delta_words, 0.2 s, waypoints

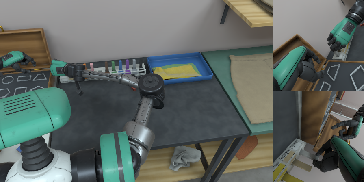R -372 699 851, -17 39 91, -98 2 -19, 4, tips 16 32 125, 16 57 126, 7 44 67, -10 42 60, -21 40 54. L -498 666 801, 29 88 37, -55 47 -69, 12, tips 15 -28 125, 16 -67 126, 6 -43 74, -10 -40 66, -22 -39 59. Base. Camera 1593, 1 72 70, 100 -1 0

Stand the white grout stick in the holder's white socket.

R right 0 close 1t499499500m500500500r500500500l500500500 L right 0 close 1t500500500i500500500m500500499r500500500l500500500 B500500500
